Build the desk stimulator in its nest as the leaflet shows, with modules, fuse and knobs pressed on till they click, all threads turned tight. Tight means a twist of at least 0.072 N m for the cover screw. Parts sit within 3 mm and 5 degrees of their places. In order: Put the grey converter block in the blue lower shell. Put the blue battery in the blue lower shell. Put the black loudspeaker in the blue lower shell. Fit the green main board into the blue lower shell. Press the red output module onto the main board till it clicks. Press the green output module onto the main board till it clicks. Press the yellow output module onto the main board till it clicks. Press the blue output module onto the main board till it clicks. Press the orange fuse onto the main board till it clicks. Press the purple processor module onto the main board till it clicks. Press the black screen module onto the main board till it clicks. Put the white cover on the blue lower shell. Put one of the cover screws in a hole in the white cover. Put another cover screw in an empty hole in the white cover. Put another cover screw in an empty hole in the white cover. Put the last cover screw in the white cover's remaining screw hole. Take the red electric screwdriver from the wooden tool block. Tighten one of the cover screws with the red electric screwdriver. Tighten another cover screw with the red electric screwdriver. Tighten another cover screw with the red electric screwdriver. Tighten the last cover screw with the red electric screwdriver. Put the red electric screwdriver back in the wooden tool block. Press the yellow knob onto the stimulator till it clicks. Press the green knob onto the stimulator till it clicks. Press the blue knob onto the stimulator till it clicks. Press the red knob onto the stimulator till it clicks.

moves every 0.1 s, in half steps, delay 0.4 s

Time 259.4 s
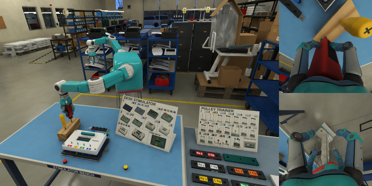C527 R369620685500600500599500515072t500457623i543500623m500543623r457500623e417569739 L367660492501600500483500402035t500524621i524500622m500475622r476500622e434598470

L517430483
L541442456
L565458428
L574476410
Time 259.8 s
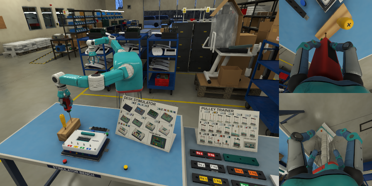C527 R369620685500600500599500515072t500457623i543500623m500543623r457500623e417569739 L367644492501600500483500401035t500524621i524500622m500475622r476500622e435592470

L570488404
L551494395500500502500
L529496388
L503498384
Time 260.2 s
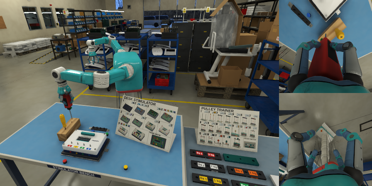C527 R369620685500600500599500515072t500457623i543500623m500543623r457500623e417569739 L377634480501600500483500401035t500524621i524500622m500475622r476500622e444587467

L483498385
L474504396
L473508410
L480516437
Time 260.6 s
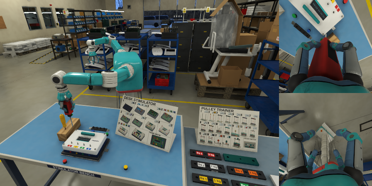C527 R369620685500600500599500515072t500457623i543500623m500543623r457500623e417569739 L386633457500600500483500401035t500524621i524500622m500475622r476500622e457585463

L488524463
L495524484
L498516496
L500506500
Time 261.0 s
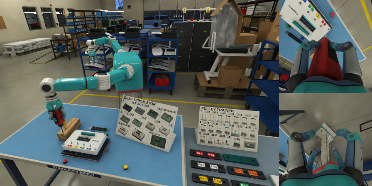C527 R369620685500600500599500515072t500457623i543500623m500543623r457500623e417569739 L380636435500600501483501401035t500524621i524500622m500475622r476500622e446589466

hold
L502496502
hold
hold
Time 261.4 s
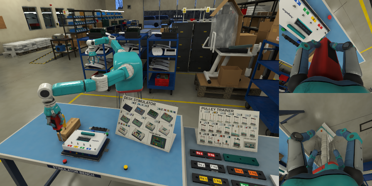C527 R369620685500600500599500515072t500457623i543500623m500543623r457500623e417569739 L379641431500600501483501401035t500524621i524500622m500475622r476500622e441592467

hold
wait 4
L504498504
L504504504t500471481i459500467m500542466
L504508504
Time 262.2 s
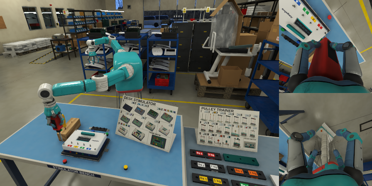C527 R369620685500600500599500515072t500457623i543500623m500543623r457500623e417569739 L379641431500600500483500401035t500524621i524500622m500475622r476500622e441593467

L504508502
L502508500
L502508500
L502510502
L502510502
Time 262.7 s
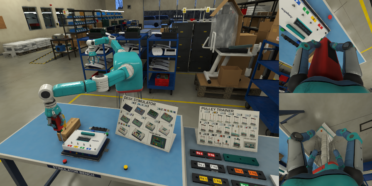C527 R369620685500600500599500515072t500457623i543500623m500543623r457500623e417569739 L379643432500600500483500401035t500524621i524500622m500475622r476500622e442593467

L502512500
L502512498500502500500
hold
hold
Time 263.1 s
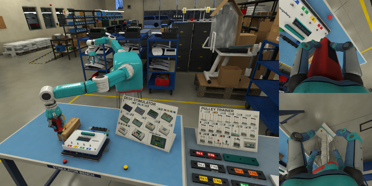C527 R369620685500600500599500515072t500457623i543500623m500543623r457500623e417569739 L379645432500600500483500401035t500524621i524500622m500475622r476500622e443594466

L502512500
hold
hold
hold
